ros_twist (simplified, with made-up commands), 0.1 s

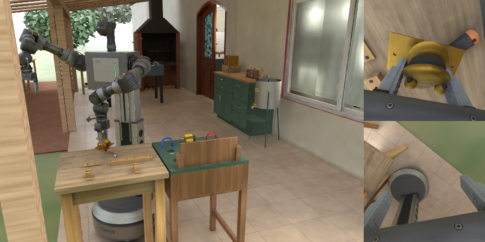R 501 -331 404, 0 0 -100, 0 -100 0, 110. L 423 150 107, 0 0 -100, -100 -9 0, 56. Base. Camera 1911 1307 747, -89 -37 -28, -38 92 -1

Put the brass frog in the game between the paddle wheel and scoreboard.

right_twist: {linear: {x: 0.000, y: 0.000, z: 0.000}, angular: {x: 0.00, y: 0.00, z: 0.00}}
right_gripper: {position: 0.110}
left_twist: {linear: {x: -0.100, y: 0.213, z: -0.006}, angular: {x: -0.02, y: 0.03, z: -0.36}}
left_gripper: {position: 0.046}
cmd_vel: {linear: {x: 0.000, y: 0.000}, angular: {z: 0.00}}
